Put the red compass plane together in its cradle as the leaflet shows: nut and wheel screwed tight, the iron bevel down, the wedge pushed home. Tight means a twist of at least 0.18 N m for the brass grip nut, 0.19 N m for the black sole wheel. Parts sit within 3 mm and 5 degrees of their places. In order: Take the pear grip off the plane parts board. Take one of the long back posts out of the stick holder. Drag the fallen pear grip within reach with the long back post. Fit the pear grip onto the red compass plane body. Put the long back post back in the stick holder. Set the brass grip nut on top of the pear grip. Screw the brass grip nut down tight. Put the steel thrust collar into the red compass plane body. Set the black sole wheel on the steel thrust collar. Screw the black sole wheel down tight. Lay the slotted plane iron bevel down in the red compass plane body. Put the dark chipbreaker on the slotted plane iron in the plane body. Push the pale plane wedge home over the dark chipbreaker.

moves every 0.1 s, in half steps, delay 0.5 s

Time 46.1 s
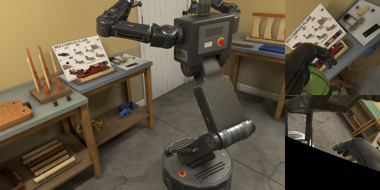C528 R593581658500600500463500407096t515488623i521606624m504606625r487607622l472604602e657566652 L466577616502600498559498419040t515481624i523425625m507426625r490460566l479461560e452550529

hold
hold
hold
L502498497
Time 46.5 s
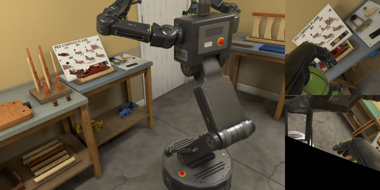C528 R593581658500600500463500407096t515488623i521606624m504606625r487607622l472604602e657566652 L465573615500600500562500422040t515481624i523425625m507426625r490460566l479461560e452548528

hold
L502498497
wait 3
B503502502
B510507507
B519513513
B527519518
B534524523
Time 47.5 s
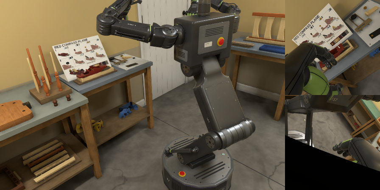C528 R593581658500600500463500407096t515488623i521606624m504606625r487607622l472604602e657566652 L465573615500600500563500422040t515481624i523425625m507426625r490460566l479461560e452548528

B540529528
L497500500 B545533532
B549536535
B552538537
